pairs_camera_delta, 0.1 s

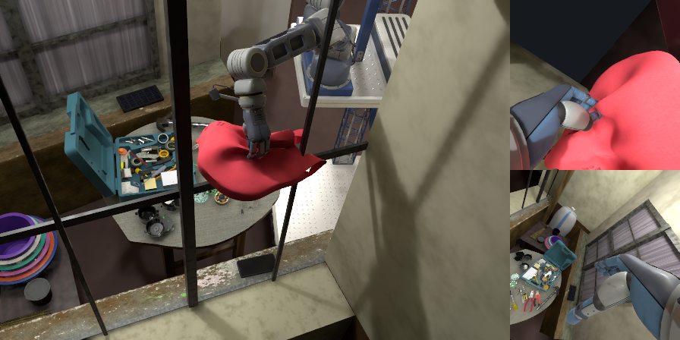R 4 -734 1491, -7 62 78, -100 0 -9, 81, tips 13 -10 103, 18 89 104, 3 90 105, -11 90 102. L -11 -45 1264, -12 68 73, -39 -71 59, 0, tips 10 -43 100, 18 -49 105, 3 -51 105, -11 -48 103. Camera 1801, 7 -62 -78

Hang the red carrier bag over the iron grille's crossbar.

R: position x=+0 y=+0 z=+0 rotation rx=+0.0 ry=+0.0 rz=+0.0 | L: position x=+0 y=+2 z=+2 thumb thumb_x=+7 thumb_y=-22 thumb_z=-15 index index_x=-1 index_y=+21 index_z=-10 middle middle_x=+1 middle_y=+10 middle_z=-5 ring ring_x=+1 ring_y=+3 ring_z=-1
